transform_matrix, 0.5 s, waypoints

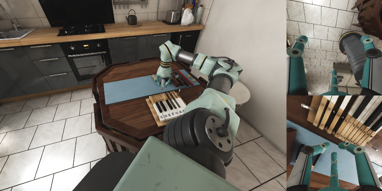R 292 -632 832, -1 -1 -100, 63 78 -1, 26, tips 0 -22 147, 18 11 146, -18 10 147. L 524 136 1081, 0 0 -100, 0 -100 0, 142, tips 0 82 147, 71 -41 147, -71 -41 147. Base. Head -56 43. Camera 71 -71 1297, 41 -61 -68, -83 -56 0
right matrix: -0.776 0.630 -0.007 0.292 0.630 0.776 -0.008 -0.632 0.000 -0.010 -1.000 0.832; gripper: 0.026; thumb: 0.000 -0.022 0.147; index: 0.018 0.011 0.146; middle: -0.018 0.010 0.147
left matrix: 1.000 -0.001 -0.001 0.524 -0.001 -1.000 0.001 0.136 -0.001 -0.001 -1.000 1.081; gripper: 0.142; thumb: 0.000 0.082 0.147; index: 0.071 -0.041 0.147; middle: -0.071 -0.041 0.147
base: 0.000 0.000 0.000
head: -0.978 0.749

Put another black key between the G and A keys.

right matrix: -0.781 0.624 -0.001 0.386 0.624 0.781 -0.002 -0.733 -0.001 -0.002 -1.000 0.821; index: 0.018 0.011 0.147
left matrix: 1.000 0.000 -0.002 0.524 0.000 -1.000 -0.001 0.136 -0.002 0.001 -1.000 1.081
